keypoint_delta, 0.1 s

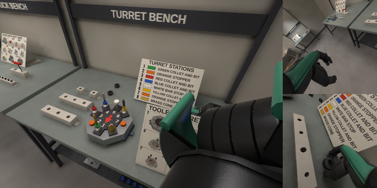R 304 661 567, 0 100 0, -36 0 93, 44, tips 15 17 124, 24 76 125, 6 76 125, -10 40 66, -21 39 60. L -607 230 -119, 0 100 -1, 79 -1 -62, 43, tips 15 -17 125, 24 -76 125, 6 -76 125, -10 -41 66, -22 -39 59. Base. Head -51 38. Camera 678, 0 62 79, 100 0 0

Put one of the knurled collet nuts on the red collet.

R500500500497500508503500493t500504500i500495500m500495500r500500500l499500499 L500500500t500500500m500500500r500500500l501500500 B500500500
